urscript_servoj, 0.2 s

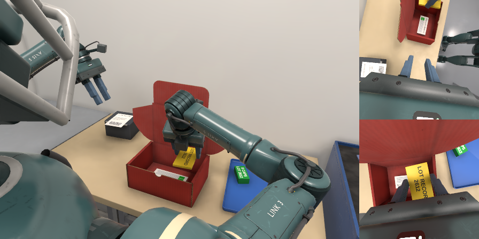R joints 84 24 -76 98 -117 91 63, 536 -56 133, 43 5 -90, 11 -99 0, 56. L joints 93 46 -65 72 -70 101 -55, 532 239 258, 1 -49 -87, -100 -1 -1, 31. Torso joints 390. Base. Camera -77 -280 561, 83 34 -44, 39 -92 2
servoj([1.4604, 0.4256, -1.3195, 1.7116, -2.0501, 1.5969, 1.1037]) # right
rq_move(126) # right
servoj([1.6249, 0.7989, -1.1276, 1.2643, -1.2278, 1.7694, -0.9623]) # left
rq_move(184) # left
set_torso([0.390])
set_base([0.000, 0.000, 0.0000])

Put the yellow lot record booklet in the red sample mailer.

servoj([1.4773, 0.2602, -1.3428, 1.5793, -2.0872, 1.6314, 1.2139]) # right
rq_move(133) # right
set_base([0.000, 0.000, -0.0004])
